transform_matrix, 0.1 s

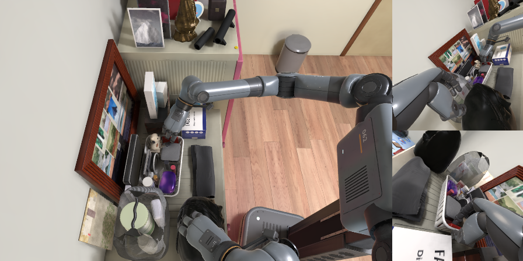R 685 -116 1159, 24 9 -97, 22 96 14, 1, tips 17 34 123, 25 59 125, 6 44 69, -13 41 61. L 495 234 1360, 11 -17 -98, -89 42 -18, 30, tips 17 -24 123, 26 -70 125, 6 -70 125, -15 -70 121. Camera 494 361 2058, 10 -50 -86, -97 -22 2
right matrix: -0.945 0.221 0.240 0.685 0.248 0.965 0.088 -0.116 -0.212 0.143 -0.967 1.159; gripper: 0.001; thumb: 0.017 0.034 0.123; index: 0.025 0.059 0.125; middle: 0.006 0.044 0.069; ring: -0.013 0.041 0.061
left matrix: -0.437 -0.892 0.112 0.495 -0.893 0.416 -0.174 0.234 0.109 -0.176 -0.978 1.360; gripper: 0.030; thumb: 0.017 -0.024 0.123; index: 0.026 -0.070 0.125; middle: 0.006 -0.070 0.125; ring: -0.015 -0.070 0.121

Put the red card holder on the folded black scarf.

right matrix: -0.945 0.221 0.240 0.685 0.247 0.965 0.088 -0.117 -0.212 0.142 -0.967 1.162; gripper: 0.000; thumb: 0.017 0.036 0.123; index: 0.025 0.057 0.124; middle: 0.006 0.044 0.070; ring: -0.014 0.042 0.061
left matrix: -0.438 -0.892 0.112 0.495 -0.893 0.416 -0.174 0.234 0.109 -0.177 -0.978 1.360; ring: -0.014 -0.070 0.121
